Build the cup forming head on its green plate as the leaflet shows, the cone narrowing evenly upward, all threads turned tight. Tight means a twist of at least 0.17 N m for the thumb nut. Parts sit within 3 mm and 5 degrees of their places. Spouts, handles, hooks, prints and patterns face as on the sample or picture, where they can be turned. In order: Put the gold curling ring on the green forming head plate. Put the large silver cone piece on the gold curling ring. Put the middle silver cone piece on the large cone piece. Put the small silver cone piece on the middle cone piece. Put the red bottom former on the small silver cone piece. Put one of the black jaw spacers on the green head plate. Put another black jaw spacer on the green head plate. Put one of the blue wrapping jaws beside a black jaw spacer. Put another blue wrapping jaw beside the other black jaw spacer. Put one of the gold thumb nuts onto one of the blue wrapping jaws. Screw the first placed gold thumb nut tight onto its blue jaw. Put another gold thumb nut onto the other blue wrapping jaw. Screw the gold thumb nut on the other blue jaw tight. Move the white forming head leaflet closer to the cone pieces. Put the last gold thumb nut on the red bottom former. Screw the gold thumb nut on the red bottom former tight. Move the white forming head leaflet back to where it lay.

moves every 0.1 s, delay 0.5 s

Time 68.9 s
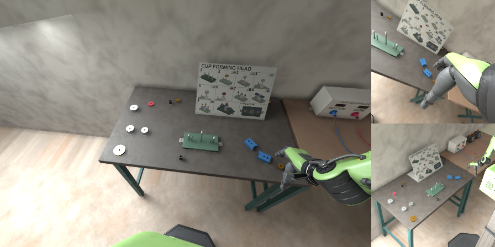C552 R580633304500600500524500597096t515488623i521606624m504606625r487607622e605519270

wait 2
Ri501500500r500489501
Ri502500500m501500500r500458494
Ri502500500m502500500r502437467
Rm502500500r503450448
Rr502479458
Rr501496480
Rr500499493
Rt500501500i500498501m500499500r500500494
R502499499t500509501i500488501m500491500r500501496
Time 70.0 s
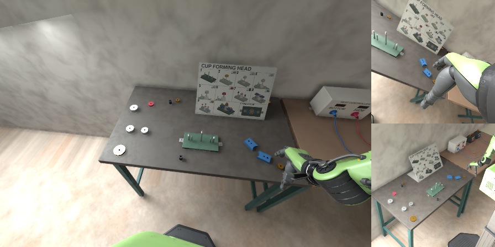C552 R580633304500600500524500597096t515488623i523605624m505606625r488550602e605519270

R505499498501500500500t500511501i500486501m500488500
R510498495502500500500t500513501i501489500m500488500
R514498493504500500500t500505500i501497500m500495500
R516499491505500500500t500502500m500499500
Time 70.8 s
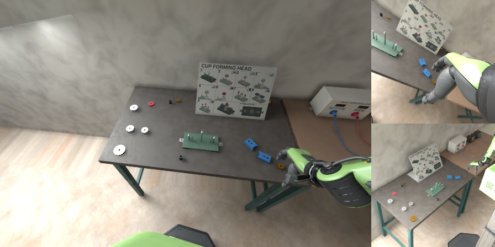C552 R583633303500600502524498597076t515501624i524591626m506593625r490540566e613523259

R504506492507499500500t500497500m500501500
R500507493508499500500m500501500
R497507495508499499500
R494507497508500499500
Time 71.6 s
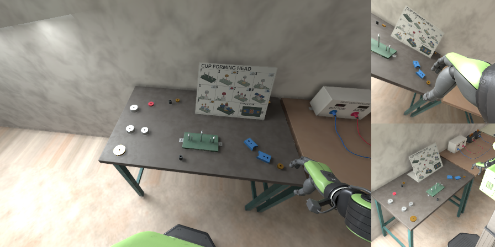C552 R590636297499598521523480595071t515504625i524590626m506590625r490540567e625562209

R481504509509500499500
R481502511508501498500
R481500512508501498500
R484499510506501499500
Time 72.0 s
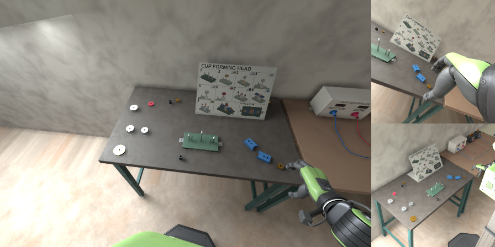C552 R587638297501595532522468592071t515504625i524590626m506590625r490540567e612589192

R489499508504500499500
R494499505503500499500
hold
hold
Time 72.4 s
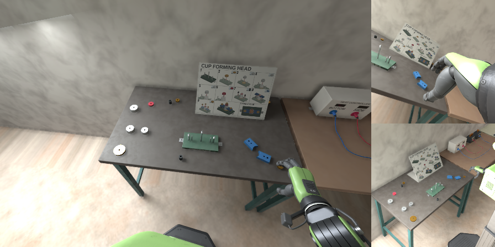C552 R579640301503590544522457587071t515504625i524590626m506590625r490540567e590613187

hold
B500500502
B500500509
B500500518
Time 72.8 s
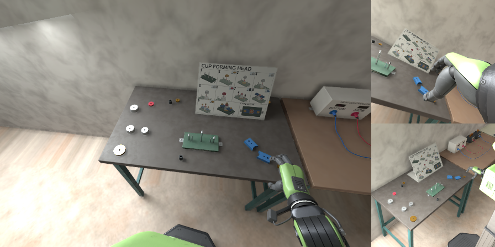C552 R575639304505587549522451585071t515504625i524590626m506590625r490540567e581620188

B500500528
B500500537
R499500500 B500500546
B500500553
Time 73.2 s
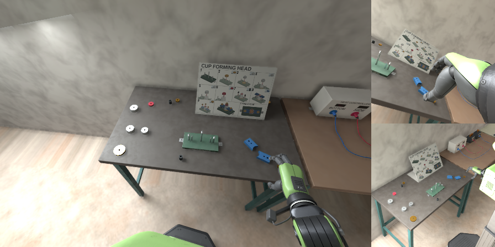C552 R575639304505587549522451585071t515504625i524590626m506590625r490540567e582620188

B500500560
B500500566
B500500572
B500500577
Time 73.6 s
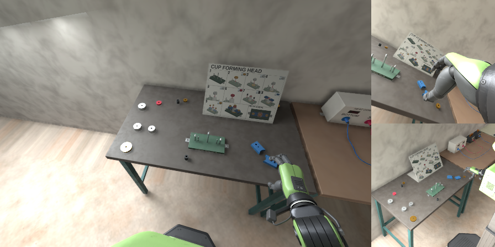C552 R575639304504587549522451585071t515504625i524590626m506590625r490540567e582620189

B500500581
B500500584
B500500586
B500500587
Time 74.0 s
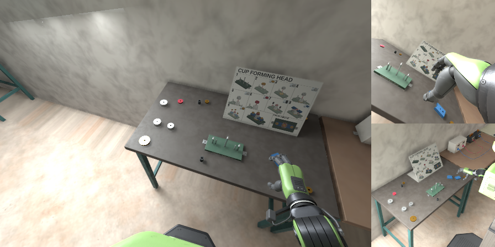C552 R575639304505587549522451585071t515504625i524590626m506590625r490540567e582620190

B500500586
B500500585
B500500583
B500500581
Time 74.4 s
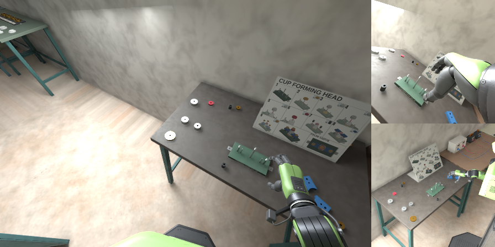C552 R575639304504587549522451585071t515504625i524590626m506590625r490540567e582620190

B500500576
B500500570
B500500564
B500500558
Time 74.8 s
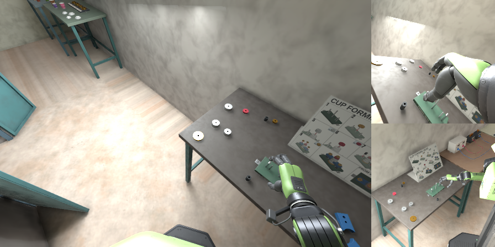C552 R575639304505587549522452585071t515504625i524590626m506590625r490540567e582620190

B500500551
B500500542
R500500500 B500500534
B500500525
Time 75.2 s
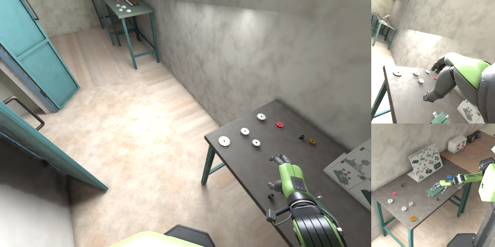C552 R575639304505587549522452585071t515504625i524590626m506590625r490540567e582620190

B500500516
hold
hold
hold
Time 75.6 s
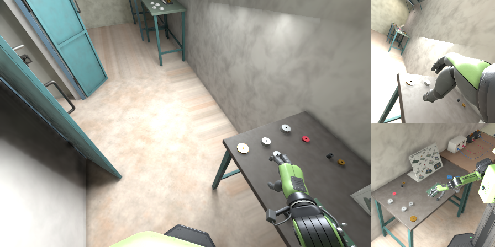C552 R575639304505587549522452585071t515504625i524590626m506590625r490540567e582620189

R505504503499502499500 B500500500
R511509507498503499500
R518516513497506498500
R524521518495508498500
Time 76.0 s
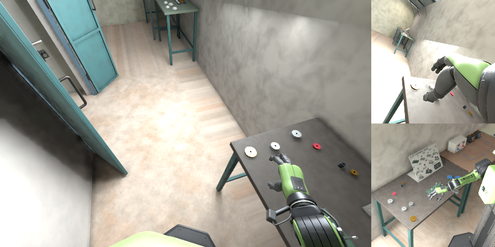C552 R575639304505587549522451585071t515504625i524590626m506590625r490540567e581620188

R529528523493510498500
R530531527492510498500
R528534531490509500500
R524535535489509501500
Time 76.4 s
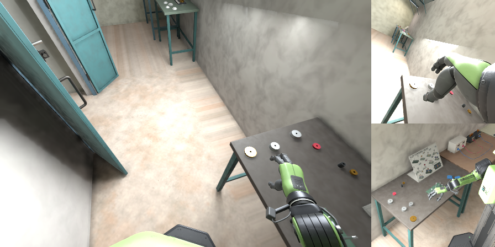C552 R578641306507588547524453585071t515504625i524590626m506590625r490540567e580622191

R516535538488507503500
R507534541487505505500
R495530543487502507500
R486525543487499507500
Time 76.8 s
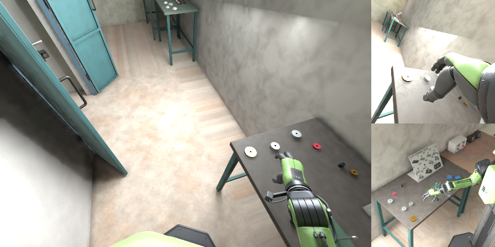C551 R589652314514591538533459585071t515504625i524590626m506590625r490540567e575629201

R480518539488497507500
R478512533490496506500
R481507524494497505500
R486503515496497503500
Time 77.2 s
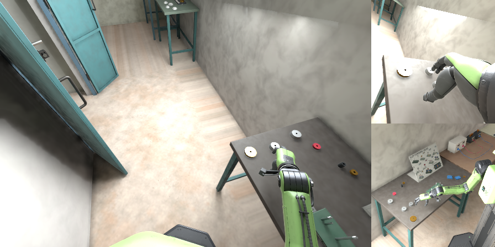C552 R595669331512598518544479587071t515504625i524590626m506590625r490540567e565636232

R493501507
hold
hold
R499500500
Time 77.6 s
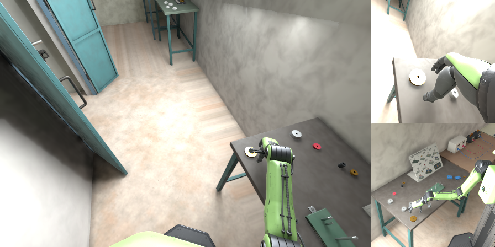C552 R586676345502600502541497591071t515504625i524590626m506590625r490540567e559634251

hold
hold
hold
R500505503500500500500
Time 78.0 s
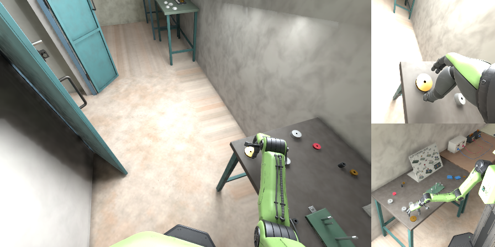C552 R584676348500600500539500592071t515504625i524590626m506590625r490540567e558633254

R499511505
R499518507500499500500
R499521507500498500500
R499520505
R499516502
R500509500
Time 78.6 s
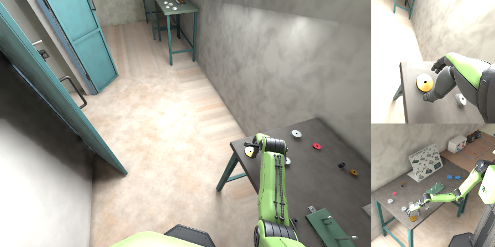C552 R584679349500600500539500592071t515504625i524590626m506590625r490540567e558633255

hold
hold
Rt500503500i500497500m500496500
Rm500495500
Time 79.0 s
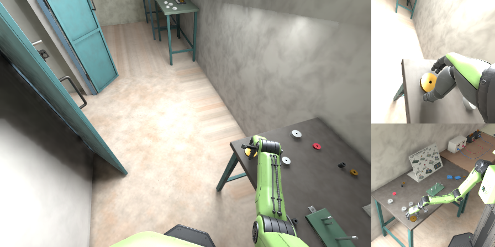C552 R583687351500600500538500593071t515504625i524590626m506590625r490540567e557632257

Rt500503500i500496500m500495500
Rt500503500i500496500m500495500
Rt500503500i500496500m500495500
Rt500503500i500496500m500495500
Rt500503500i500496500m500495500
Rt500503500i500495500m500499500
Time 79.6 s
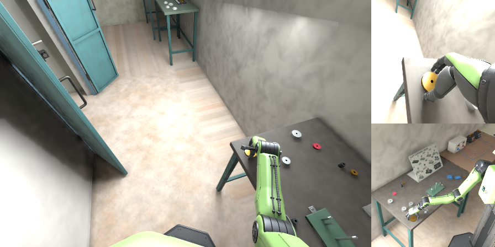C552 R583687351500600500538500593066t515506625i524587626m506587625r490540567e557632257

Rt500504500i500495500m500501500
Rt500499500i500495500m500501500
Rt500503500i500498500m500497500r500500499
Rt501512499i499495499m500493499r500500497
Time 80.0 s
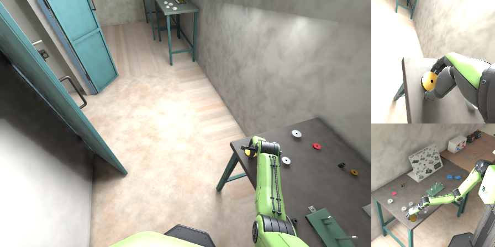C552 R583687351500600500538500593057t515509625i524581626m506581625r490540567e557632257

Rt501520498i499492499m500490498
Rt501521497i499490498r500500497
Rt501522497i499488499m500489498r500500497
Rr500500497
Rr500500497
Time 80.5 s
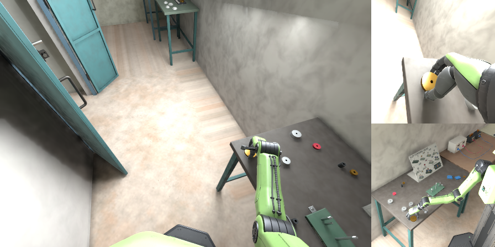C552 R583687351500600500538500593055t515510625i524580626m506580625r490540566e557632257

Rr500501497
hold
R500499500i499489498r500501497
R500493500
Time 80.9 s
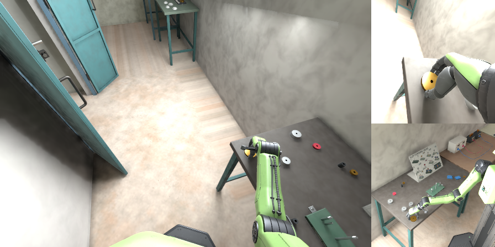C552 R583687351500600500538500593052t515512625i524579626m506579625r490540562e557632257

R501485500
R504472498500502500500t502522497r500501499
R508464493499505500500
R516461484499508501500
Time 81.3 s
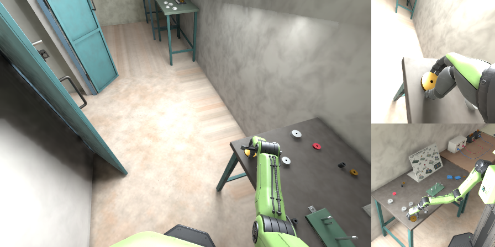C552 R583687351500600500538500593052t515512625i524579626m506579625r490541558e557632257

R522463475499512500500
R525465468500514500500
R523465466500515500500
R519468468500513500500
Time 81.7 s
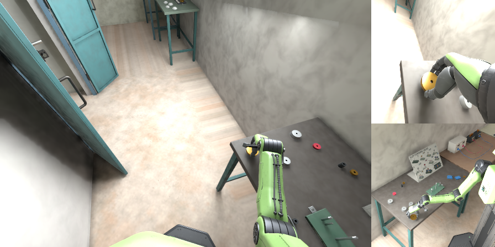C552 R585678350500600500540500591052t515512625i524579625m506579625r490542556e559632256

R514472472500511499500
R509479479500509499500
R506485485500506500500
R503492493
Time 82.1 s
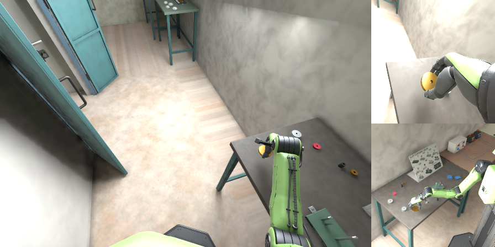C552 R594663338499600500557501582052t515512625i524579625m506579625r490542556e566633248

R501497497499501500500
hold
hold
hold
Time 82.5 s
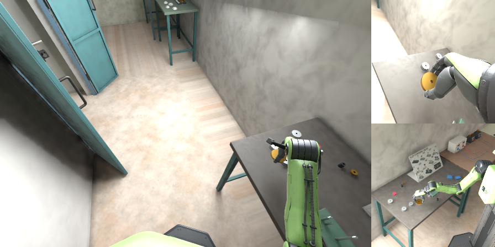C552 R599654329500600500567500574052t515512625i524579625m506579625r490542556e572632242

B500500493
B500500480
B500500463
R500499499 B500500449
B500500438
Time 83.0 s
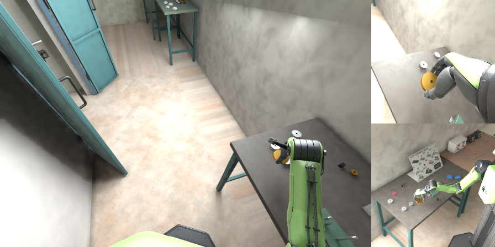C552 R599654328500600499568501574052t515512625i524579625m506579625r490542556e572632241

R501499499 B500500430
R500499499 B500500426
B500500424
B500500424
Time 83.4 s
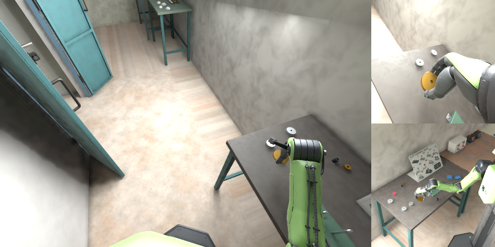C552 R599654328500600499568501574052t515512625i524579625m506579625r490542556e573632240

B500500428
B500500436
B500500447
B500500460
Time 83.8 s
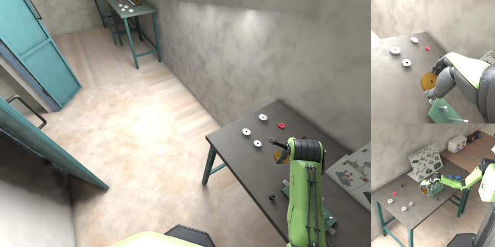C552 R599654328500600499568501574052t515512625i524579625m506579625r490542556e573632239

B500500474
R499498501
hold
R499499501
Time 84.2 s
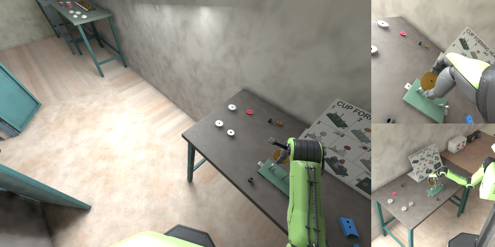C552 R599654328500600499568501574052t515512625i524579625m506579625r490542556e573632240

hold
hold
hold
hold
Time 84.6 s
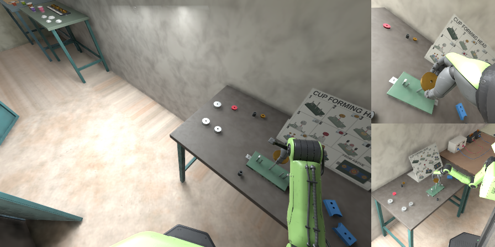C552 R599654328500600500568501574052t515512625i524579625m506579625r490542556e572632242

R499498500
R499498500501499500500
hold
R499499500500500500500
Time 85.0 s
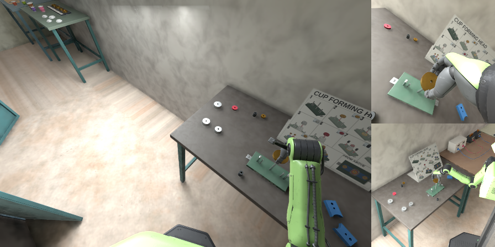C552 R599654328500600499568501574052t515512625i524579625m506579625r490542556e572632241

hold
hold
hold
R501505498
R502510496
